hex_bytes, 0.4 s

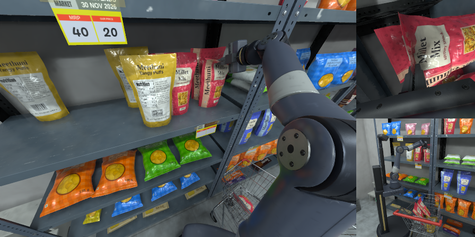R 194 129 598, -40 35 85, 15 94 -31, 2. Base. Head 13 38. Camera 1616, 0 61 79, 100 0 0

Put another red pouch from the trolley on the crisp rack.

80C7E58C57208017FDFF3800800800800800
